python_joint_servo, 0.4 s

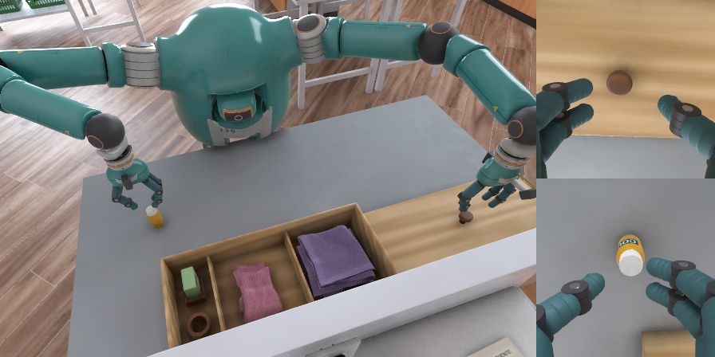R joints 128 100 -106 137 99 -75 -35, 357 -296 106, 1 -1 -100, -6 100 -1, 34, tips 0 -26 145, 12 25 147, -12 25 147. L joints 105 78 -84 60 -77 86 -83, 587 485 111, 0 0 -100, 4 -100 0, 53, tips 0 36 146, 12 -35 147, -12 -35 146. Torso joints 410. Base. Camera 934 -76 767, -65 12 -75, 24 97 -5
right.servo_j([2.238, 1.753, -1.854, 2.385, 1.720, -1.303, -0.603])
right.gripper.move(0.034)
right.move_thumb(0.000, -0.026, 0.145)
right.move_index(0.012, 0.025, 0.147)
right.move_middle(-0.012, 0.025, 0.147)
left.servo_j([1.825, 1.368, -1.470, 1.041, -1.341, 1.500, -1.454])
left.gripper.move(0.053)
left.move_thumb(0.000, 0.036, 0.146)
left.move_index(0.012, -0.035, 0.147)
left.move_middle(-0.012, -0.035, 0.146)
torso.move(0.410)
base.move(0.000, 0.000, 0.000)

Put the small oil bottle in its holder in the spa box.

right.servo_j([2.168, 1.718, -1.879, 2.395, 1.640, -1.234, -0.562])
right.gripper.move(0.052)
right.move_thumb(0.000, -0.035, 0.145)
right.move_index(0.012, 0.034, 0.147)
right.move_middle(-0.012, 0.034, 0.147)
left.servo_j([1.825, 1.368, -1.470, 1.043, -1.341, 1.499, -1.453])
left.gripper.move(0.054)
